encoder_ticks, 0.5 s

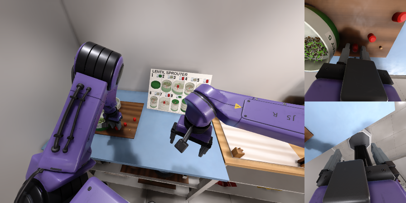R joints 125 18 80 109 92 98 -124, 358 23 239, 0 0 -100, 0 -100 0, 94. L joints 136 0 -34 116 54 -39 -44, 392 442 37, 0 0 -100, 20 -98 0, 34. Torso joints 707. Base. Camera 124 40 630, 66 35 -67, 47 -88 0
3468,2252,2958,3286,3096,3162,633,94,3593,2053,1659,3365,2666,1608,1545,34,707,0,0,2048

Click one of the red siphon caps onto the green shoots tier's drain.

3468,2251,2958,3285,3096,3162,632,94,3589,2057,1662,3364,2667,1614,1541,0,707,0,0,2048
